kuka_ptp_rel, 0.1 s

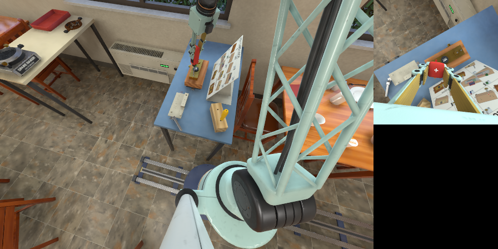R joints -13 32 108 12 30 -37, 786 206 277, 16 14 -98, 65 -76 0, 41. Torso joints 234. Base. Camera 43 214 792, 43 3 -90, 6 -100 0

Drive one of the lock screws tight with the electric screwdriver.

PTP_REL {A1 0.36, A2 0.78, A3 -2.06, A4 -0.34, A5 1.41, A6 0.07}
GRIP(31.4)
